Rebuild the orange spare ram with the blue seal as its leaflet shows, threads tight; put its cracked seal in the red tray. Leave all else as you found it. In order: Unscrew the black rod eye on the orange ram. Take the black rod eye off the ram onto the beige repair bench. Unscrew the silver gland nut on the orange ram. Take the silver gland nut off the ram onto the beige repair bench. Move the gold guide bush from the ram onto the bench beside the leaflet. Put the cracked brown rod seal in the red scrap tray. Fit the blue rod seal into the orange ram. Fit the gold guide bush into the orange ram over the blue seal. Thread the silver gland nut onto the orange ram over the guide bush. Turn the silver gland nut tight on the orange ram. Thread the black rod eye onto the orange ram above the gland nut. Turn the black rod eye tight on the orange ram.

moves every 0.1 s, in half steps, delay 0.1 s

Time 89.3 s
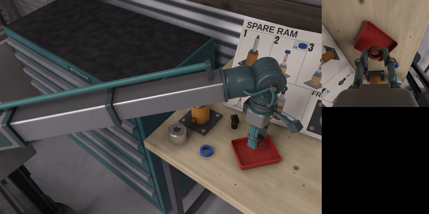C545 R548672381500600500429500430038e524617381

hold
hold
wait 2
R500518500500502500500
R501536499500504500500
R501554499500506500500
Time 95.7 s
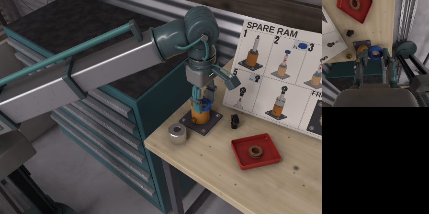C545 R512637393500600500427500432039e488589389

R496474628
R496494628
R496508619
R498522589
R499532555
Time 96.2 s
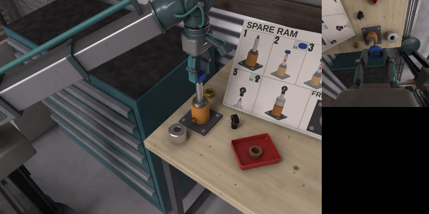C545 R511633417500600499427499432039e488584410

R499526526
R499516510
hold
hold
hold
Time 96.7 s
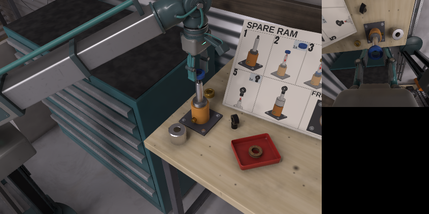C545 R511637422500600500427500432039e488587417

hold
R500514500
R500528500
R500538500
R500540500
R500544500
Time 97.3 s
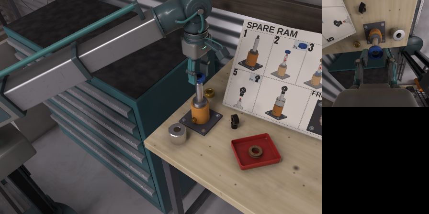C545 R511642422500600500427500432039e488590417

R500550500
R500562500
R500570500
R500572500
R500568500
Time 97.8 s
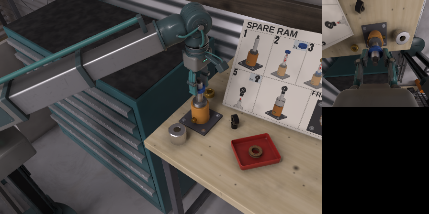C545 R511653422500600500427500432039e488600416

R500554500
R500540500500500500517
R500524500
R500512500
hold
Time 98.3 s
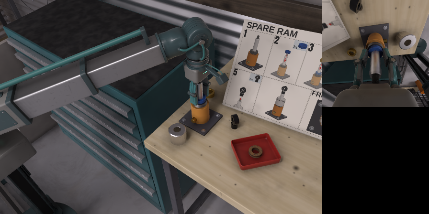C545 R511662422500600500427500432045e487609416

hold
hold
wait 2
R500480500
R500458500
R500424500
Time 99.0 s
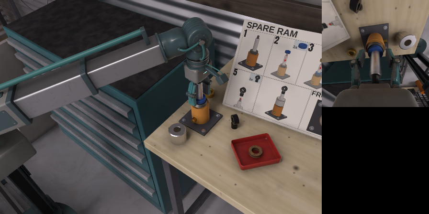C545 R511661422500600500427500432056e487609416

R500396500
R501376501
R503370508
R513390536
R524418569
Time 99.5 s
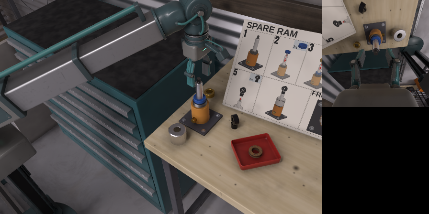C545 R512640422500600500427500432056e488592417

R536456601500500500500
R544490616
R544526616
R539560607
R529592582
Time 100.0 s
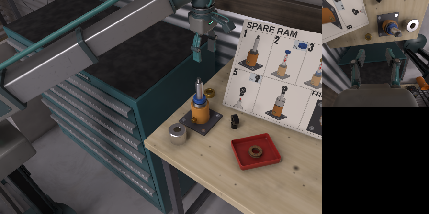C545 R519634442500600500427500432056e495584433

R519616557
R512630529
R505636512
R500634506
R499626501
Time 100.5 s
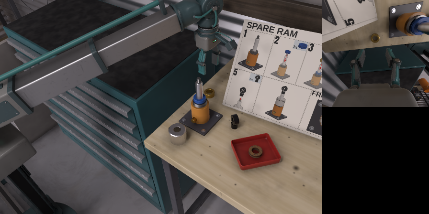C545 R522658451500600500427500432056e499603443

R500602500
R500576500
R500544500
hold
R500508500
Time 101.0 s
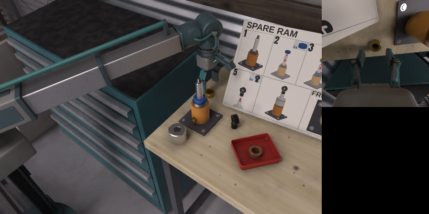C545 R522676452500600500427500432056e499621443

hold
hold
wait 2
R500512500
R500526500
R500540500
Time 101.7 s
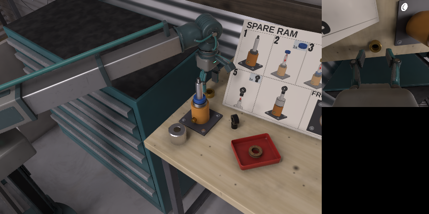C545 R522676452500600500427500432056e499622443

R500546500
R500544500
R500536500
R500524500
hold
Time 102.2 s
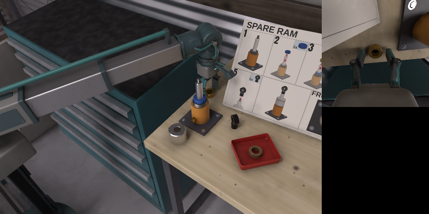C545 R522685452500600500427500432056e499629443

hold
R500500500500500500460
R500500500500500500460
R500500500500500500460
R500500500500500500460
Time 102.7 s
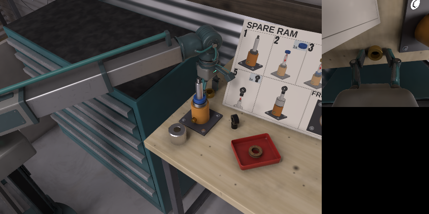C545 R522686452500600500427500432054e499630443

R500500500500500500460
R500500500500500500490
R500500500500500500490
R500500500500500500490
hold
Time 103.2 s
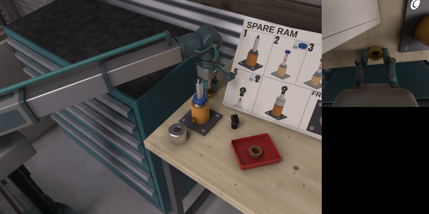C545 R522686452500600500427500432038e499630443

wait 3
R500482500
R500460500
R500426500
R500400500
R500382500
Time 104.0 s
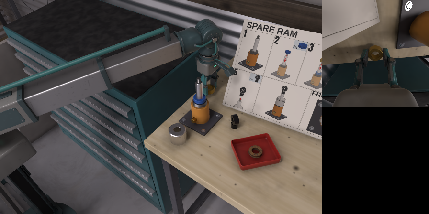C545 R522679452500600500427500432037e499626443

R500372500
R500366500
R500366500
R497366492
R492370479
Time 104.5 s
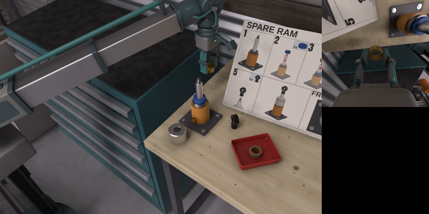C545 R523653452500600500427500432037e499603443

R483386453
R473406428
R463436403
R458466388
R455490385
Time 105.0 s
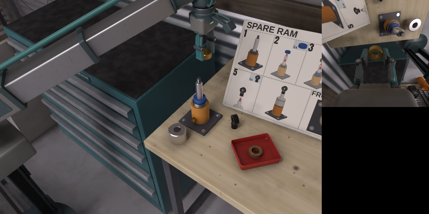C545 R518633439500600500427500432037e496584434

R460508392
R470522422
R482530452
R493526478
hold
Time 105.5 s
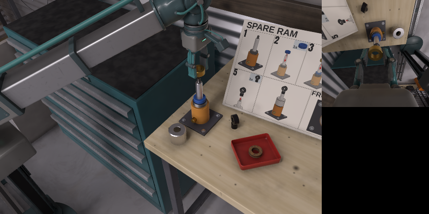C545 R511636422500600500427500432037e488586418

hold
hold
hold
R499514501
R497528500
R497540500
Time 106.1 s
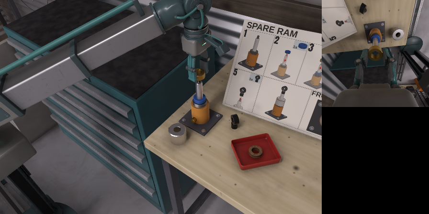C545 R511638422500600500427500432037e488588417

R500542500
R500550500
R500560500
R500568500
R500568500
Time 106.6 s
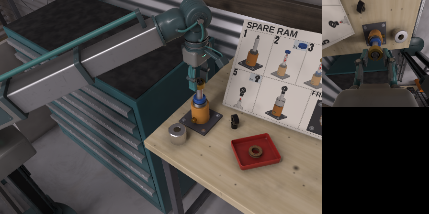C545 R511649422500600500427500432037e488596417

R500560500
R500548500500500500517
R500528500
hold
hold
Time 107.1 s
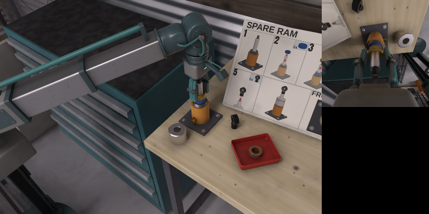C545 R511659422500600500427500432048e487606417

hold
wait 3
R500482500500498500519
R500460500500494500500
R500426500500490500500
R499400499500488500500
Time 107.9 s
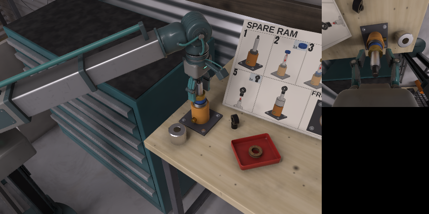C545 R511657422500600500428500431055e487605416

R494382495500484500500
R485378487500482500500
R461404463500480500500
R436440440500480500500
R417486421500478500500
